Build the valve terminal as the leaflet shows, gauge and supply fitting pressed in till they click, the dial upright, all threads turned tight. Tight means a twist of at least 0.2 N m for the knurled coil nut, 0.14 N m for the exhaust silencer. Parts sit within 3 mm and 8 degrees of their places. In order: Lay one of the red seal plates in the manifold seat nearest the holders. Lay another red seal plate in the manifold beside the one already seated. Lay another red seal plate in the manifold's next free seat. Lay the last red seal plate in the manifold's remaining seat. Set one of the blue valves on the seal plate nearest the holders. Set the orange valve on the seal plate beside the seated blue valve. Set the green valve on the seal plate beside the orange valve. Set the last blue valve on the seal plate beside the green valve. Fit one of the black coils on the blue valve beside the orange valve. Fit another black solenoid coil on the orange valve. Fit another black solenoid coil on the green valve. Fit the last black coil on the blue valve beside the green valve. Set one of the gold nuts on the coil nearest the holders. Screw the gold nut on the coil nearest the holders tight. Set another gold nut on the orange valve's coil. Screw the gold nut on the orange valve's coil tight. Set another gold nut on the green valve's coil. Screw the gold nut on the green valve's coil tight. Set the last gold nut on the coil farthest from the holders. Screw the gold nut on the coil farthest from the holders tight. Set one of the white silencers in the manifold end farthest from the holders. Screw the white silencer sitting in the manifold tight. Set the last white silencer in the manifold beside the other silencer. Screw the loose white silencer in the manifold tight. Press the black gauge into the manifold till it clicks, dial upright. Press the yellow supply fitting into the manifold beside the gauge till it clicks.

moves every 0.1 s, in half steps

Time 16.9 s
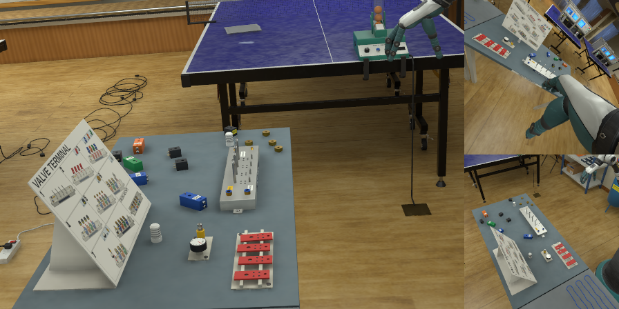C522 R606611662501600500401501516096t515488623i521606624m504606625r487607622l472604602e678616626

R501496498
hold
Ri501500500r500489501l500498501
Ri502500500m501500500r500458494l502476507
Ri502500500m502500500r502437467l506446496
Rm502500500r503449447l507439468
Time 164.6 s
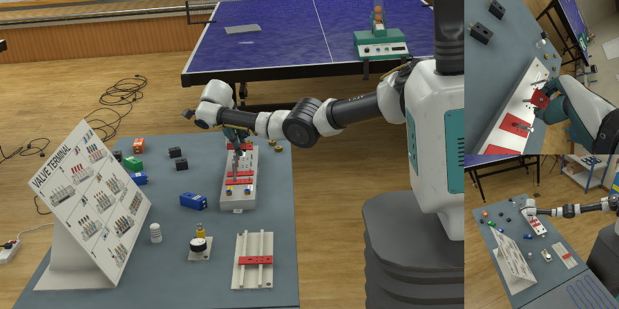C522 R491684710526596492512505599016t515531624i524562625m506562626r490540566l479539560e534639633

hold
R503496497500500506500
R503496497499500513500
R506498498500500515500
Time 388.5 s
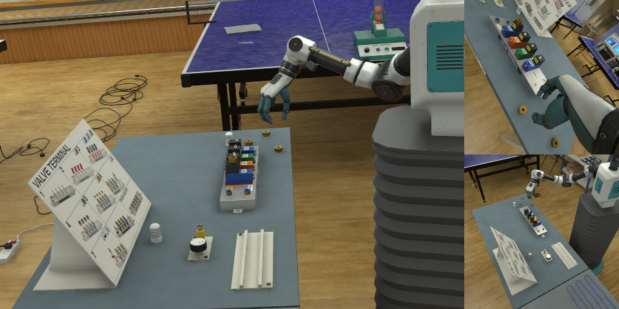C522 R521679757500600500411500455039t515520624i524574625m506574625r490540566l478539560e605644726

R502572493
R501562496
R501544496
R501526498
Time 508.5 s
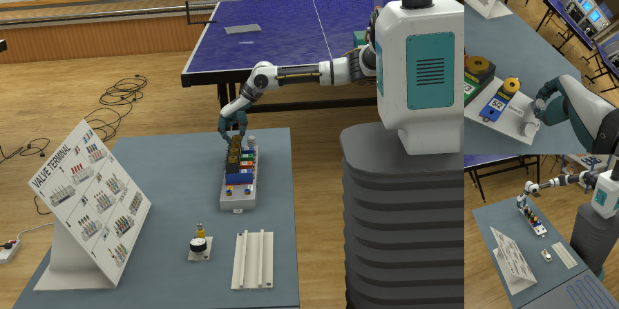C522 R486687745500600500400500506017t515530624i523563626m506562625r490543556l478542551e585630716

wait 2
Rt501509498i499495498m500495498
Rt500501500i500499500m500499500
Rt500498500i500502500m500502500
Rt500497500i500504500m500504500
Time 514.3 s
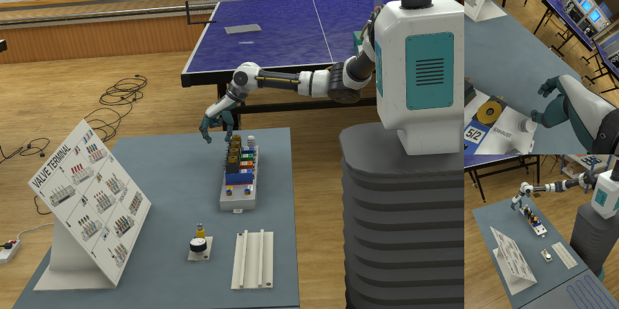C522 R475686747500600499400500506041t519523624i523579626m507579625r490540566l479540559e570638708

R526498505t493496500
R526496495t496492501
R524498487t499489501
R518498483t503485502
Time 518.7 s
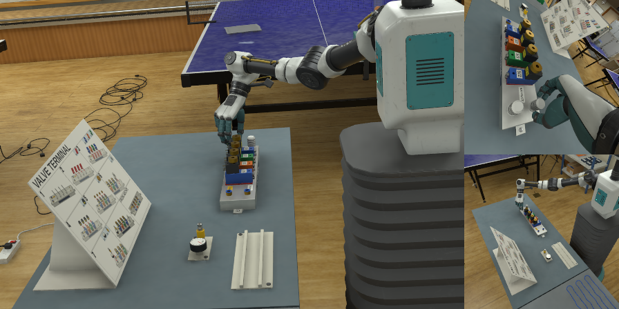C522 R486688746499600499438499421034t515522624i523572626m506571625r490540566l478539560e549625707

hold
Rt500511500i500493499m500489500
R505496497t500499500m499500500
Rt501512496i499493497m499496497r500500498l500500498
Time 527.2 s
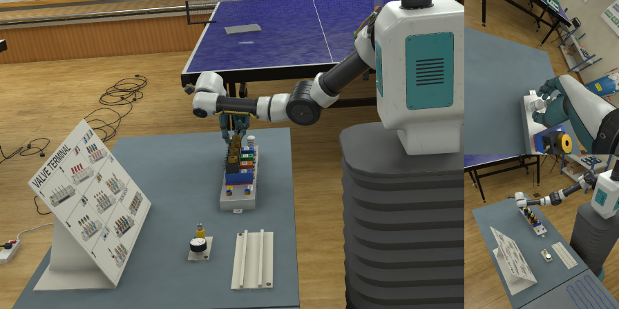C522 R486686745500600500565500576034t515522625i524571625m506572625r490541566l478540558e539643683

Rl501499501
hold
hold
hold
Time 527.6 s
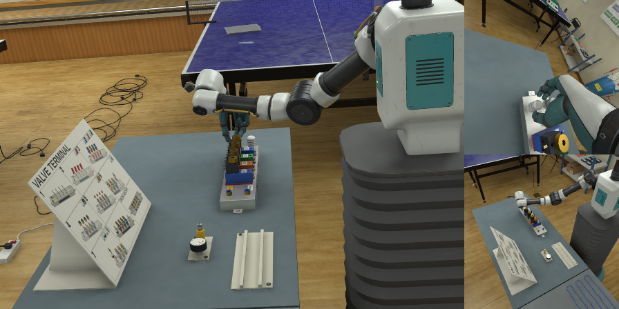C522 R486684745500600500565500576034t515522625i524571625m506572625r490541566l479539559e539643683

R501488498t500494500i500506500m500505500
R501476498t500490500i500510500m500510500
R502460499
R502450499
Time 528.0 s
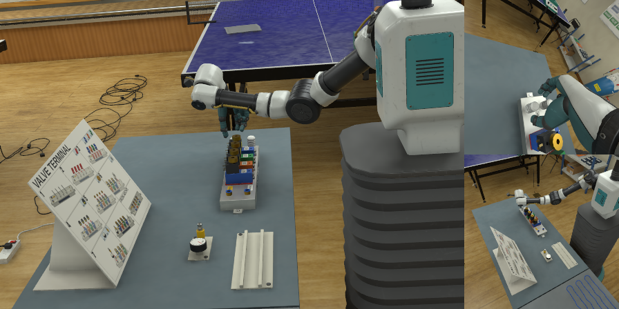C522 R486680745500600500565500576051t515514625i524580625m506580625r490541566l479539559e539642684

R501448498
R501452498
R503464497
R503478497
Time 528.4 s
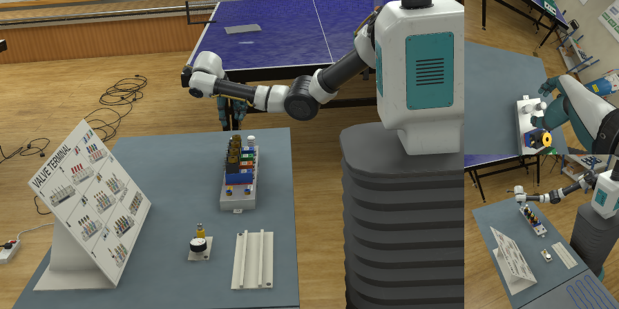C522 R486671745499600500565500576054t515513625i524581625m506582625r490541566l479539559e538640685

hold
R502494499
hold
hold
hold
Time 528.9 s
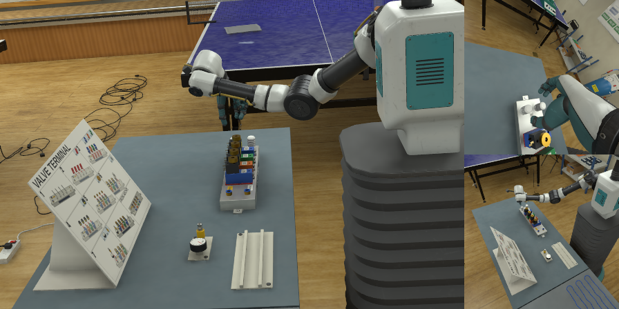C522 R486670745500600500565500576054t515512625i524581625m506582625r490541566l479539559e538640685

B497506500
B491516500
B484526500
B479535501
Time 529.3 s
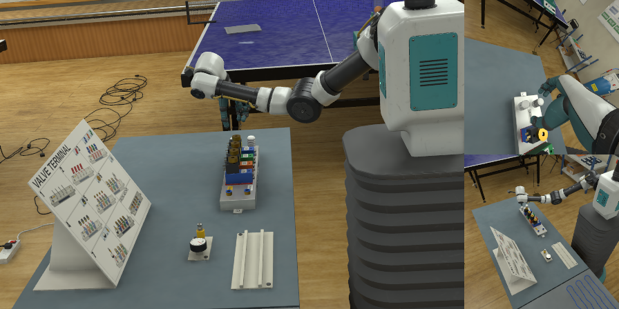C522 R488671742500600500565500576054t515512625i524581625m506582625r490541566l479539559e541640679

R508490490 B476541501
B475544500
B475545500
B477541500
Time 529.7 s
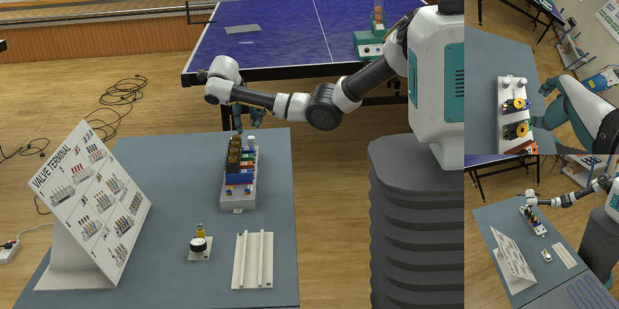C522 R499670719499600501564500576054t515512625i524581625m506582625r490541566l479539559e551640660

B479536500
B484527500
B490517501
hold
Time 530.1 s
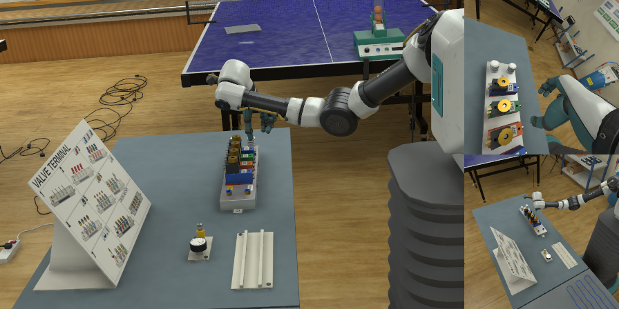C522 R506670706499600501564500577054t515512625i524581625m506582625r490541566l479539559e557640647

hold
R496502501500498500500 B500500500
R496498485500490500500
R494490462500476500500
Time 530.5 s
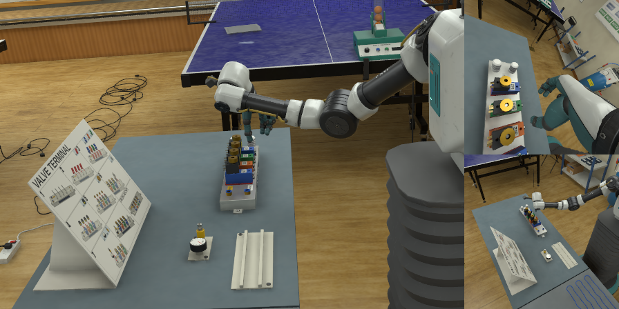C522 R504671706500600500562500579054t515512625i524581625m506582625r490541566l479539559e558641646

R488490439502456499500
R478496425500438500500
R471500415500428500500
R470498413501426502500
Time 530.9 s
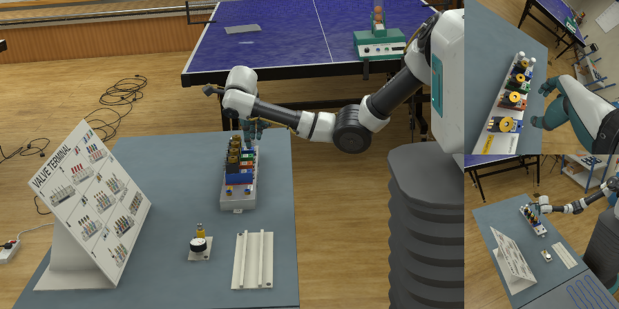C522 R500670691500600500524500597054t515512625i524581625m506582625r490541566l479539559e564650640

R471498408500424500500
R471496408500424500500
R472496410500424500500
R472496410500424500500
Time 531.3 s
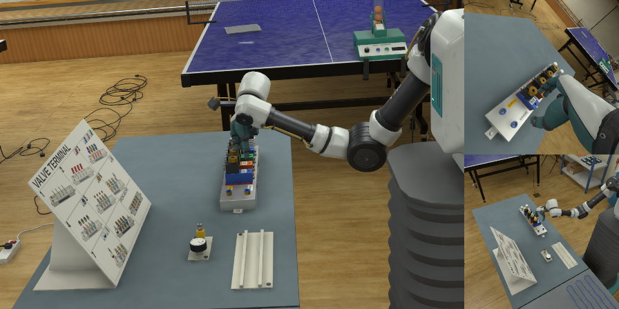C522 R494670674500600500474500597054t515512625i524581625m506582625r490541566l479539559e570658630

R469496409500424500500
R469498409500424500500
R471498408498422501500
R471498408498422501500
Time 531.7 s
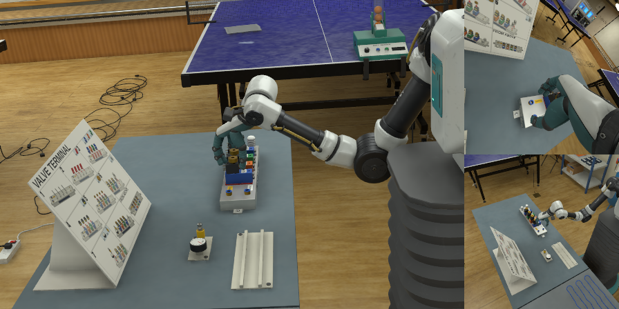C522 R487671654501600500426501567054t515512625i524581625m506582625r490541566l479539559e572662622

R472496410501424502500
R469496409501422502500
R471496408500424500500
R472496410500424500500
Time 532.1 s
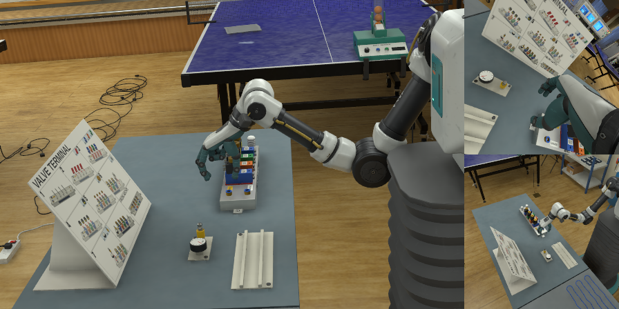C522 R479671633500600500400500509054t515512625i524581625m506582625r490541566l479539559e569662616

R469498409500422500500
R469498409498422501500
R471500408498424501500
R472508410500424500500
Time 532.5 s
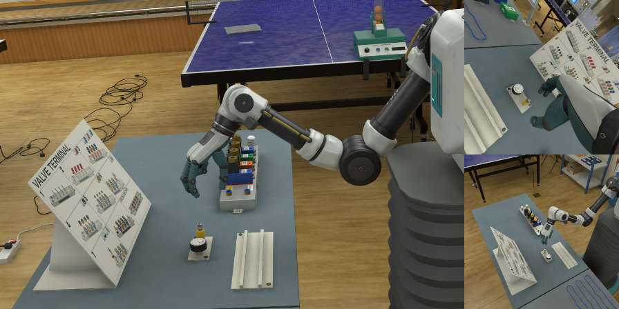C522 R472671613500600500412500453054t515512625i524581625m506582625r490541566l479539559e560657610

R473530414500428500500
R476550426501436502500
R486562450501456502500
R493560473501478502500
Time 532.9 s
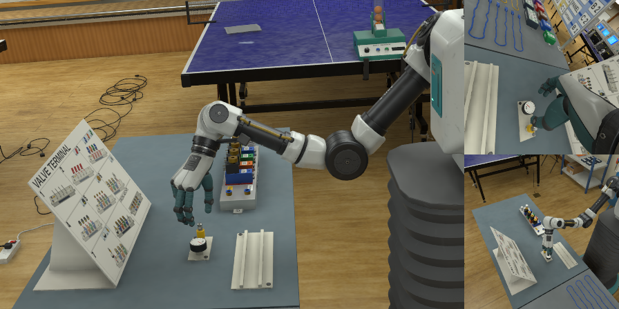C522 R466681598500600500442500419054t515512625i524581625m506582625r490541566l479539559e553651604

R499546488500492500500
R501526496
R501510498
hold
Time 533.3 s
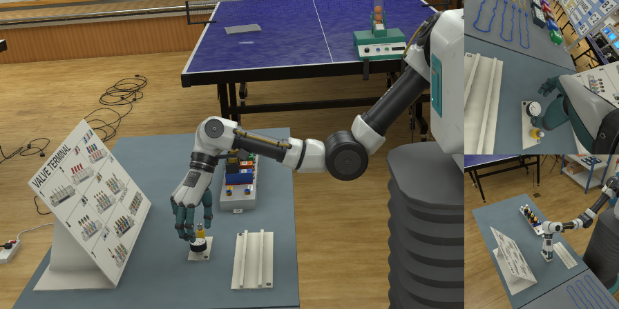C522 R466688597501600500445500417054t515512625i524581625m506582625r490541566l479539559e553651604

hold
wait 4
R499500504501498502500
R496506509
R496516507
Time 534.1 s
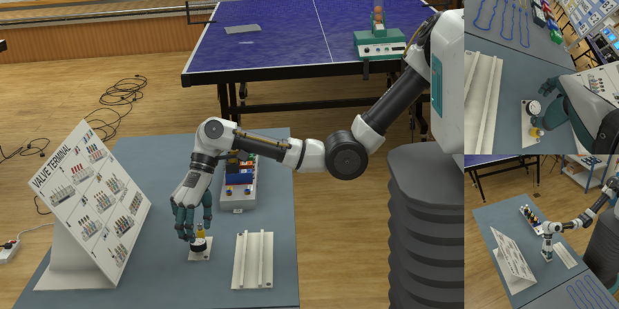C522 R465689598500600500445500416054t515512625i524581625m506582625r490541566l479539559e553651605

R497528503500498500500
R500532500
R502528499
R501520498
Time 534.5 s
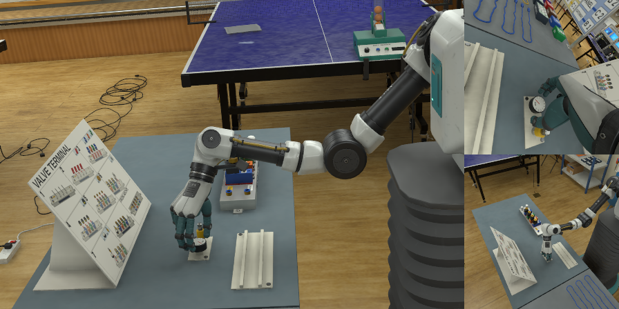C522 R465696599500600500446500416054t515512625i524581625m506582625r490541566l479539559e552651606

R501510498
R501502498
hold
hold
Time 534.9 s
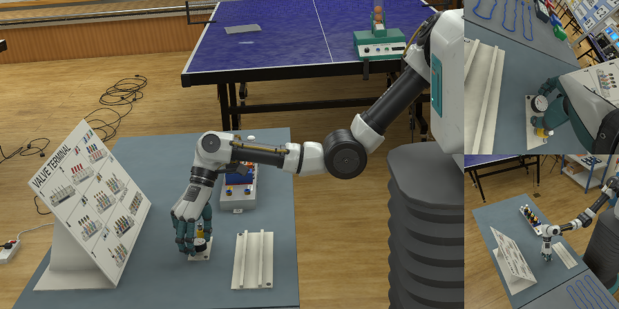C522 R465698598500600500446500416054t515512625i524581625m506582625r490541566l479539559e552651606

hold
Rt500514500i500488500m500488500
hold
Rt500513500i500488500m500488500
Rt500505500i500494500m500491500
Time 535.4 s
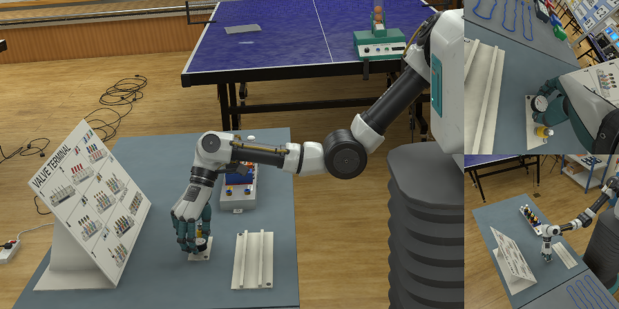C522 R465698598500600500446500416035t515522625i524572626m507572626r490541566l479539559e552651606

Rt501511497i499495499m500496498r500500499l500500499
Rt502523493i498491497m499492496r500500497l500500497
Rt503531489i498488496m499489494l501500497
Rt503529490i498487496m499487495r500500497
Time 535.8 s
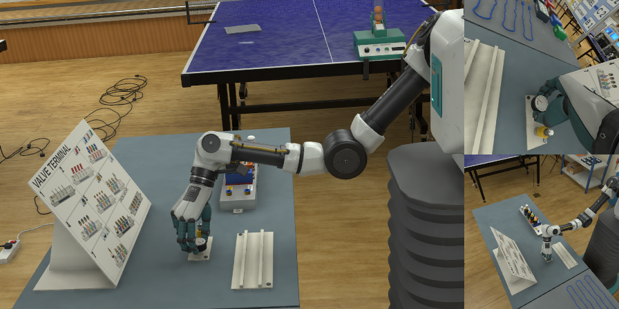C522 R465698598500600500446500416032t515524624i524571625m506572625r490541564l479539557e552651606

R501488498t503528491i498484496m500485495r500500497l501501498
R501472498l501501498
R501448498r500500497l500500498
R504422499l500500498
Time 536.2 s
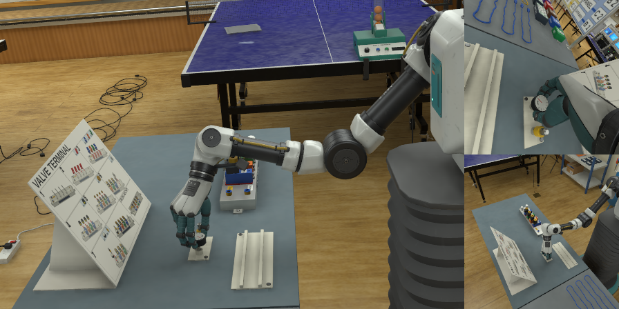C522 R465693598500600500446500416032t515524624i523571625m506571625r490540561l479540555e552651605

R508406506r500501497l500500498
R513402519
R524410541r500501498l500501498
R536428565
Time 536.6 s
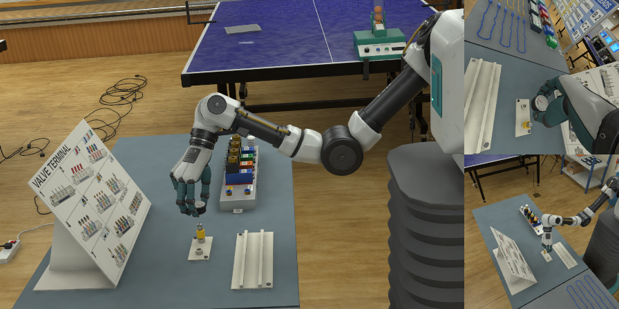C522 R467673603499600500446500416032t515524624i523571625m506571625r490541558l479540552e551649609

R546452587r500501498
R552478600
R556492607500502500500
R558496607
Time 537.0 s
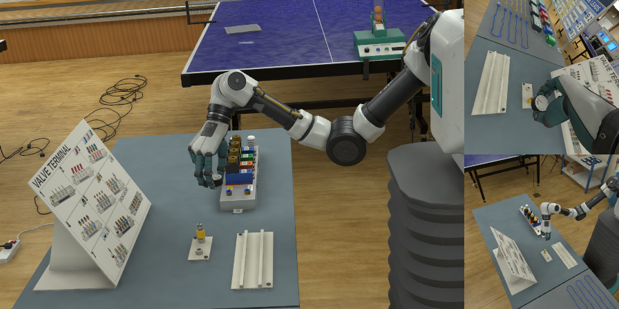C522 R476668621499600500446500416032t515524624i523571625m506571625r490542556l478541551e559651630

R558496607
R558498607
R556498607
R556498607
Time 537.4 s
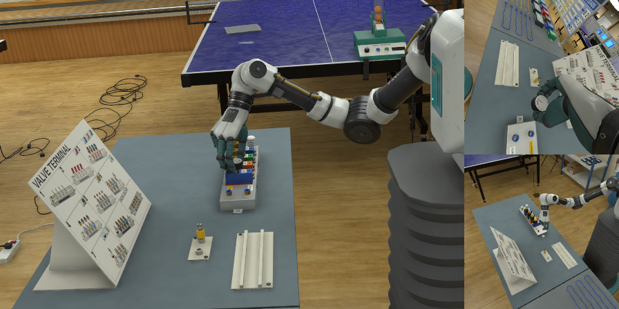C522 R490667648499600500445500416032t515524624i523571625m506571625r490542556l478541551e574646654

R546518585
R525550547
R508568514
R502568499
